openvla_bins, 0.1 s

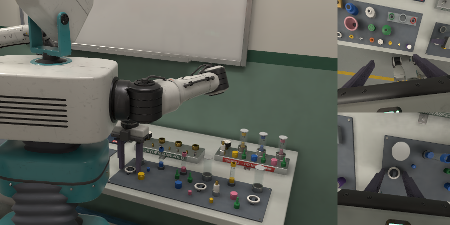R -142 200 1351, -3 94 34, 92 16 -36, 58. L -417 -26 1296, -3 94 34, 100 6 -8, 128. Base. Camera 1435, 3 -94 -34

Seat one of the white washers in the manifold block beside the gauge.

128 128 128 128 128 128 75 128 128 128 128 128 128 255 128 128 128
